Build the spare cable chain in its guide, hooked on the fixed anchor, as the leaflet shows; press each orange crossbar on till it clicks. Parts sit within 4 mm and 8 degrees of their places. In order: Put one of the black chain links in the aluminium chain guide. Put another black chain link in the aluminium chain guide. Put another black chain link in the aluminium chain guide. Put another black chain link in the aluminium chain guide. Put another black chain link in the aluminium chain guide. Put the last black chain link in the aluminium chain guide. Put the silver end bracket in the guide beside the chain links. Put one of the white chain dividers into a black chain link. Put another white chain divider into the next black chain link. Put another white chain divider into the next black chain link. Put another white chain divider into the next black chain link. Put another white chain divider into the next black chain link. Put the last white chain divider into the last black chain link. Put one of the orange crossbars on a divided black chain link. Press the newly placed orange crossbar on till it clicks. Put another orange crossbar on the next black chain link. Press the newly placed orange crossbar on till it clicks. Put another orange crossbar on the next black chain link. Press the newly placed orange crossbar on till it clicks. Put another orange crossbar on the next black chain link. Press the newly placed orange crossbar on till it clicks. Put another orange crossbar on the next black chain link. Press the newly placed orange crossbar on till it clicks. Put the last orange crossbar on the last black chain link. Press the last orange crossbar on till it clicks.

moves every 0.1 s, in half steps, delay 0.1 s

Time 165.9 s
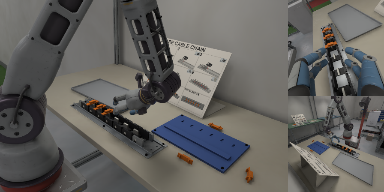C524 R486602444452564560587526542052t518466647i518533647m482533647r482467647e474477394

R598502428449552492500
R596502426453556491500
R596502426457558487500
R597502424460560484500
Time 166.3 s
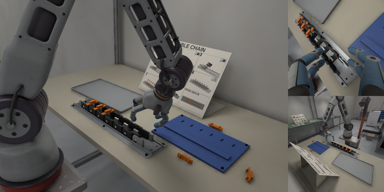C524 R507603429475585546595530497065t518459647i518541647m482541647r482459647e467473388

R597502424464562482500
R595502423471562479500
R583508432477556480500
R567518445483544481500
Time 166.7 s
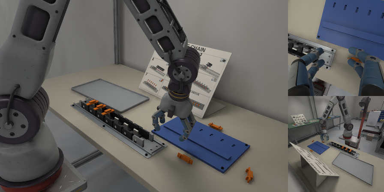C524 R527603412502596529586513451066t518459647i518541647m482541647r482459647e464472384

R544532464488530486500
R521546481
R507548495498504498500
R502536500
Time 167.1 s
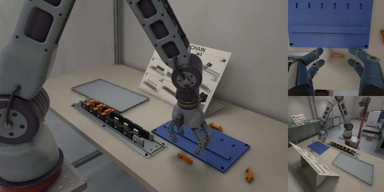C524 R538609403516597518573501432066t518459647i518541647m482541647r482459647e469474384

R500520500
hold
hold
hold
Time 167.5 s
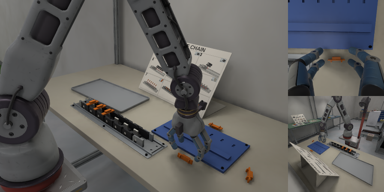C524 R538614403516597518573501431066t518459647i518541647m482541647r482459647e473476385

R500508500498502500500
R500516500
R500520500
R500518498t500502500i500498500m500498500r500502500
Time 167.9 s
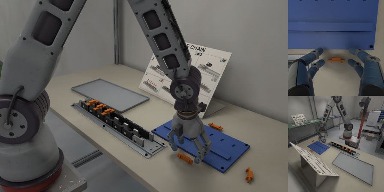C524 R538616403516597517572500431066t518459647i518541647m482541647r482459647e474477385

R500514498t500505500i500495500m500495500r500505500
R500508500
Rt500505500i500495500m500495500r500505500
Rt500504499i500495499m500495499r500505499
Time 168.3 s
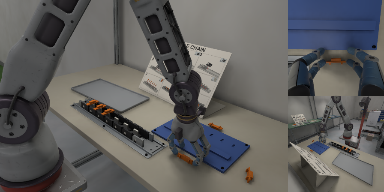C524 R538619403516597517572500431057t518464647i518537647m482537647r482463647e476478385

Rt500512498i500483497m500483497r500517497
Rt500501500i500499500m500499500r500502500
Rm500499501
R500498500
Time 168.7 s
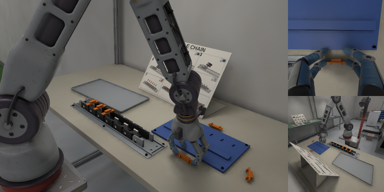C524 R538619403516597517572500431042t518470646i518528646m482535647r482466647e476478385

R500486500m500498500
R498470500r500502499
R491448507502494502500
R479438517505486507500m500497499
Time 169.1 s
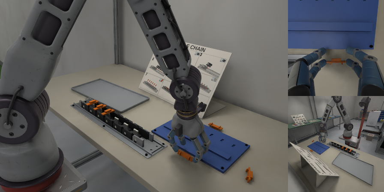C524 R538615403516597518572500431051t518467647i518534646m482535647r482465647e474476385

R456448538512466516500
R430468558519448523500r500503500
R410484573528434527500
R399490580536426528500
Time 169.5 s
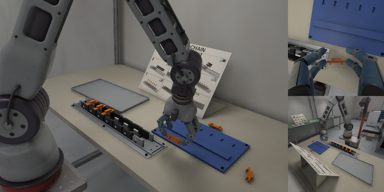C524 R526605413499596529588515454051t518467647i518534646m482534647r482465647e466473385

R397496581545426525500m500497499
R397494581551428522500r500504499
R395494579560434517500
R395494577564438516500m500496500
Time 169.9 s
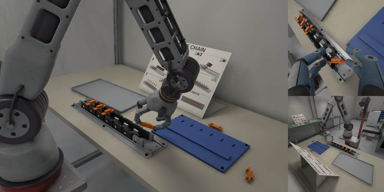C524 R504603430464580547593535511051t518467647i518534646m482535646r482465647e470475388

R398496574571444513500
R402500572571450509500r500504500
R418510558564462508500
R439520543550474506500m500495500
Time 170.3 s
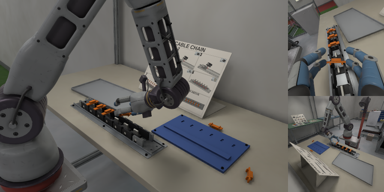C524 R482602445438551560577523560051t518467647i518534646m482535647r482466646e481482395

R466524525532486505500
R484520512514496502500
R495512503504500501500r500505499
R498506500m500495499
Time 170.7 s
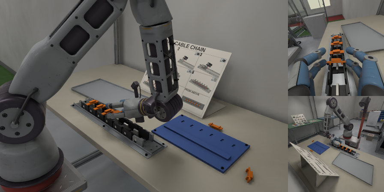C524 R476605450432538563571512570051t518467647i518534646m482534647r482465647e490491401

hold
hold
hold
R498502502r500506499
R497504504500502500500m500494499
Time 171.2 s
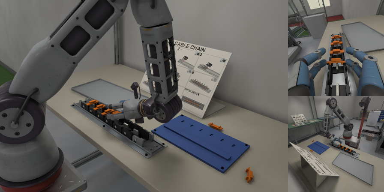C524 R475606450432537563571512569051t518467647i518534646m482534647r482466647e491491401

R498506502
R500506498r500506500
R503508494
R505508495
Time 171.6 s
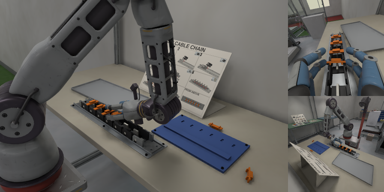C524 R475607450432537564572512569051t518467647i518534646m482534647r482466647e492492402

R507506497
R506502501502500498500
R502504498509500491500r500507499
R499508496517500484500
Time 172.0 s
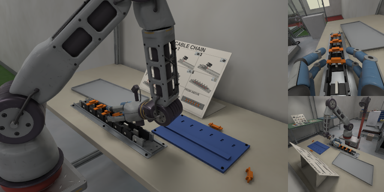C524 R476608450433537564572511569051t518467647i518534646m482534647r482465647e493493401

R497510493514500486500
R499508496m500494499r500507498
R500506498
Rr500507498
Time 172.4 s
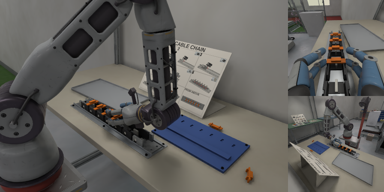C524 R476610449436537567572500569051t518467647i518534646m482534647r482466647e494494400

hold
R500500500r500507499
Rt500498500i500502500m500495499r500505499
Rt500494500i500505500m500499499r500501500
Rt500493500i500507500m500502499r500498500
Rm500503500r500497500
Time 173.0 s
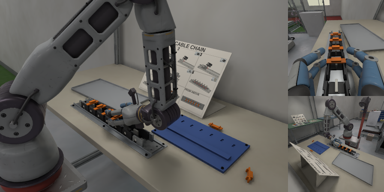C524 R476610449436537567572500569057t518463647i518536646m482535646r482466646e494494400

Rm500504500r500496500
Rm500504500r500496500
R500498500m500504500r500496500
R500486500
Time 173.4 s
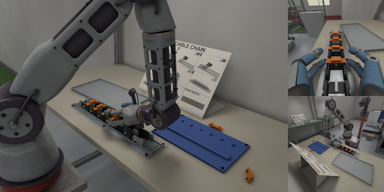C524 R476610449436537567572500569065t518460647i518540646m482539646r482462646e494494400

R500472500t500502500i500498500m500498500r500502500
R500472498t500505500i500495500m500494500r500506500
R500480498t500509500i500491500m500490500r500510500
R500490500500498502500t500511500i500489500m500488500r500512500
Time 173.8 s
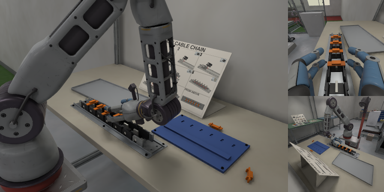C524 R476605448436537567572500569059t518463647i518538646m482537646r482464646e491491399

R500496500t500511500i500488500m500489500r500510500
Rt500507498i500490498m500490498r500510498
Rt500501500i500499500m500500501r500500501
Rt500502501i500500501m500500501r500501501
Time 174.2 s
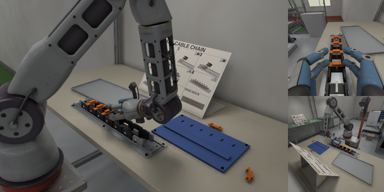C524 R476604448435537566571500570035t518474646i518525646m482524645r482476646e490490399

Rt500504499i500494499m500495499r500505499
Rt500515495i500478493m500478492r500522492
Rt501500500i500499500m500499500r500501500
Rt500496502r500494502
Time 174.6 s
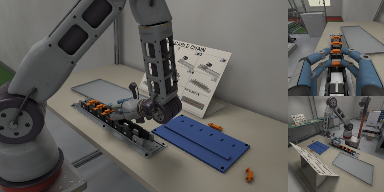C524 R476604448435537566571500570016t518483644i518515643m482514643r482486643e490490399

hold
R502502500500502498500
hold
R500504500
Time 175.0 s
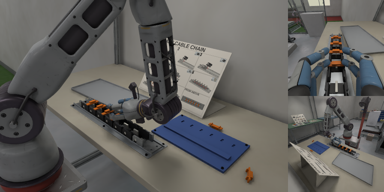C524 R476605448435537567572500570033t518476647i518524646m482524646r482476646e490490399

R500510500
R500514500
R500516500
R500514500
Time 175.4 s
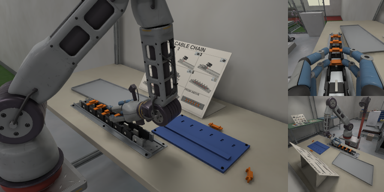C524 R476607448436537567572500570033t518476647i518524646m482524646r482476646e492491399

R500512500
R502516500
R502516500m500501500
Rm500501501
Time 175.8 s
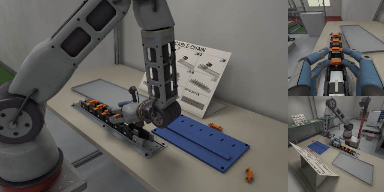C524 R476607448435536567572500570033t518476647i518524646m482524646r482475646e493493399

hold
Rr500500501
R502512500
R502502500m500502501
R507490497494502499500t500498500i500502500m500504501r500498501
R526474488481508505500t500495500i500505501m500508501r500494501
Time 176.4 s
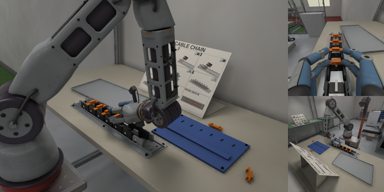C524 R476607448435537567572500569033t518476647i518524646m482524647r482475647e493492399

R548464477464514511500t500492500i500508500m500509500r500491500
R576474463445526516500t500490500i500511500m500510499r500490499
R598488452432536520500t500489500i500512500m500510499r500489499
R610498444428546519500t500491500m500508500
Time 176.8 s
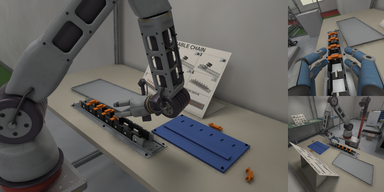C524 R486602444439548563578521559048t518468647i518532647m482533647r482468647e486485394

R612502442428550519500m500505500r500494500
R615504438431556516500r500497500
R616506439431560514500
R615504435436564510500
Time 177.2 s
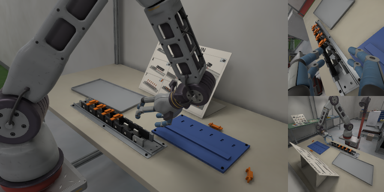C524 R510603431451570553585551510065t518459647i518540647m482540647r482460647e484483389

R615506435438568507500
R614504430443572503500
R614504430445574500500i500501500
R612502426450578496500
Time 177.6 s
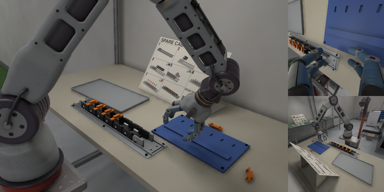C524 R534604417468587537571548449065t518459647i518540647m482540647r482459647e485484385

R612502426455580493500
R611500424459582490500
R608498425462582486500
R604498425467582481500
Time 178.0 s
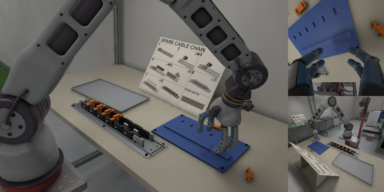C524 R558605401487597520529523407066t518459647i518541647m482541647r482459647e489487383

R600500426471580477500
R582510438477568478500
R561526455485550481500
R534542475492528489500
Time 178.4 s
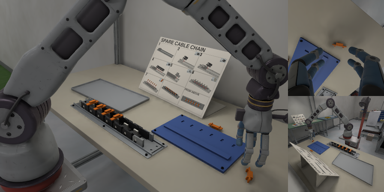C524 R579605385506600501476502403066t518459647i518541647m482541647r482459647e494491381

R516552490497512493500
R502544498498504498500
R500530500
R500516502
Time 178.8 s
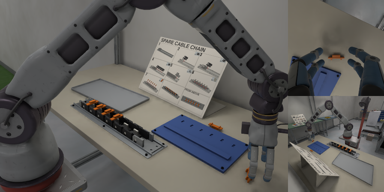C524 R584614382511599496463501407066t518459647i518541647m482541647r482459647e499495381

hold
hold
hold
R500506498
R500514498
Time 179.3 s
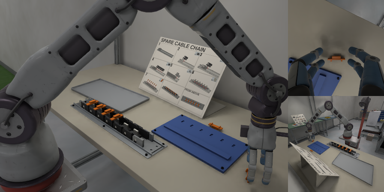C524 R584616382512599496463500407066t518459647i518541647m482541647r482459647e500496381

R500520498
R500518498500502500500t500502500i500498500m500498500r500502500
R500512498t500505500i500495500m500495500r500505500
R500506500
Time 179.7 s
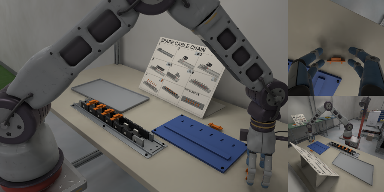C524 R584619381512599496463500407066t518459647i518541647m482540647r482459647e501498381

Rt500505500i500495500m500495500r500505500
Rt500504499i500495499m500495499r500505499
Rt500512497i500482496m500482496r500518496
Rt500501500i500499500m500499500r500501500
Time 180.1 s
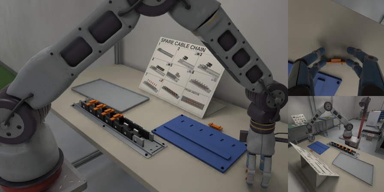C524 R584620381511599496462500407054t518465647i518535647m482535647r482465647e502498381

Rr500501501
R500498500m500500501
R498488500
R498472500i500501500m500498500
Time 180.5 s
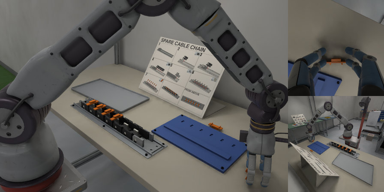C524 R584619381511599496462500407050t518467647i518533647m482535647r482465647e502498381

R495452503502496502500r500502500
R488440510503488505500
R466448525506470511500m500497499r500503499
R443466540511452518500
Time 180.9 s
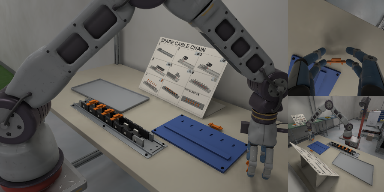C524 R582611382510599497466501406051t518466647i518534647m482535647r482465647e498494381

R425486555519436521500m500497499
R414496562525426522500
R407502565531422521500m500496500r500503500
R405500565535422520500
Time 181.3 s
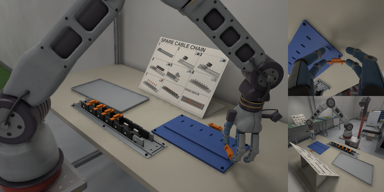C524 R568606393496599510507510401051t518466647i518534647m482535646r482465647e492489382

R401500566538422516500r500504500
R399498566543424513500r500504499
R399496564547426507500
R400496560552428506500m500496499r500504499
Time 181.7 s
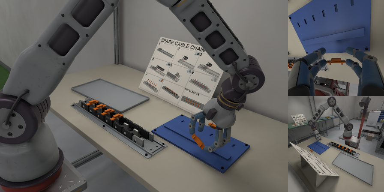C524 R547606407475593527555537425051t518466647i518534647m482534647r482465647e489487384

R398496559554432502500r500504499
R398496557559436499500m500495499
R396494557561438497500r500505500
R397492553566440494500
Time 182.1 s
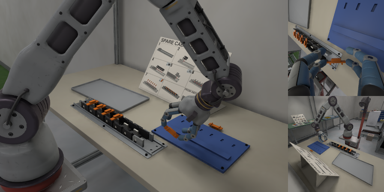C524 R525604420457579543580556478051t518466647i518534647m482534647r482466646e487485386

R397492551568444492500
R397494549571450488500
R400498548573454487500
R404500544571460486500m500495500
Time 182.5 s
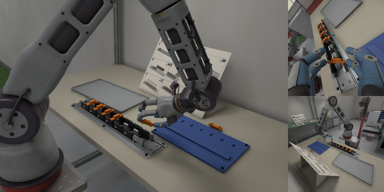C524 R504602431441559555581546536051t518466647i518534647m482534647r482466647e488486388

R422510537560470489500m500494500r500506499
R442518526546480491500
R468522513525490494500m500494499
R485520506510496498500
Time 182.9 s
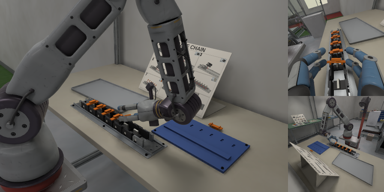C524 R487603439433540562572516568051t518466647i518534647m482534647r482466647e493491393

R498512500
hold
hold
Rm500494499
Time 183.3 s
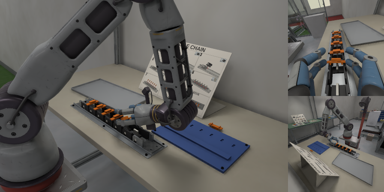C524 R485606440432537563571512569051t518466647i518534647m482534647r482466647e495493393

hold
R498502502
R498504502500502502500r500506499
R500508500
R502508498
R503508496m500493498r500507498
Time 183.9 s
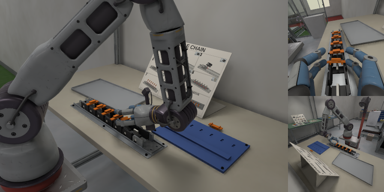C524 R485607440432537564571513569051t518466647i518534647m482534647r482466647e496494394

R503506494
R504504499
R506502501502500498500r500507499
R502504498510500489500m500493499
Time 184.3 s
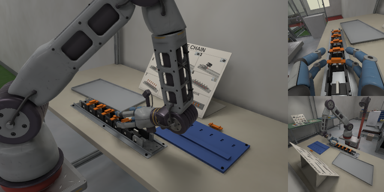C524 R486608439432537564571513569051t518466647i518534647m482534646r482466646e497495393

R499508494517500482500
R497510493512500486500
R499510496
R498506498
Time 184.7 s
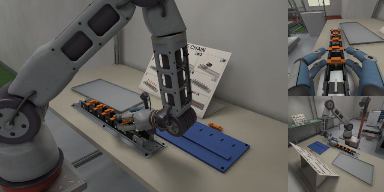C524 R486609439435537567572501569051t518466647i518534647m482534646r482466646e497495392

Rm500494500
Rr500505500
Rm500494500
hold
